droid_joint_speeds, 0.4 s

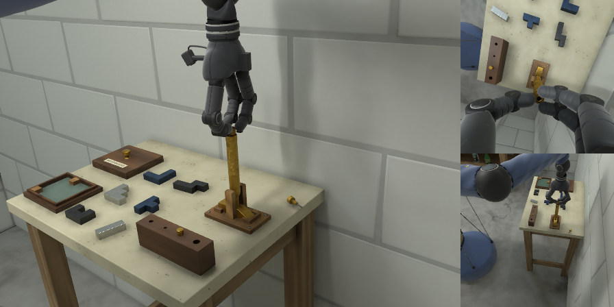R joints 101 20 -101 84 -83 10 146, 858 -50 196, 0 0 -100, 99 12 0, 3, tips 0 -15 158, 15 10 160, -15 13 161. Torso joints 681. Camera 188 -532 509, 74 54 -40, 56 -83 -7

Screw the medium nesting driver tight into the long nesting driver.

[0.10, -0.01, -0.18, 0.03, 0.14, 0.11, -1.36, 0.92, 0.000, -0.027, 0.009, 0.000, 0.021, 0.006, 0.000, 0.026, 0.008, -0.003]
